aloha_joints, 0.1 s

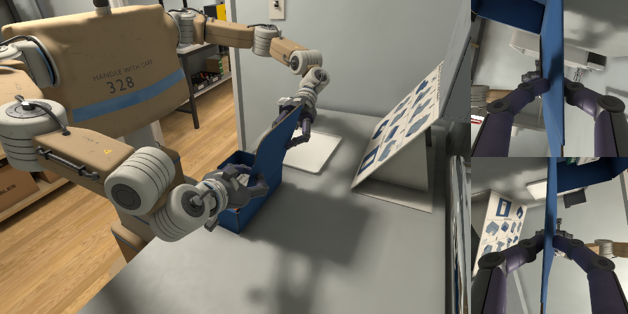R joints 83 19 -97 39 -36 66 -30, 532 -77 168, -6 94 -34, -96 3 26, 3, tips 0 -10 145, 0 9 145. L joints 79 31 -89 63 -30 46 -18, 526 71 169, 6 -94 -35, 94 17 -29, 3, tips 0 14 145, 0 -6 144. Torso joints 462. Base. Camera 799 -472 525, -52 66 -54, 81 57 -8
[1.374, 0.537, -1.549, 1.096, -0.518, 0.798, -0.306, 0.02, 0.000, 0.014, 0.145, 0.000, -0.006, 0.144, 1.445, 0.339, -1.693, 0.681, -0.630, 1.152, -0.518, 0.02, 0.000, -0.010, 0.145, 0.000, 0.009, 0.145, 0.462, 0.000, 0.000, 0.000]

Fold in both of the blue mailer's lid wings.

[1.400, 0.515, -1.572, 1.054, -0.533, 0.830, -0.312, 0.00, 0.000, 0.014, 0.144, 0.000, -0.005, 0.144, 1.422, 0.408, -1.572, 0.820, -0.697, 0.984, -0.498, 0.00, 0.000, -0.010, 0.144, 0.000, 0.008, 0.145, 0.462, 0.000, 0.000, 0.000]
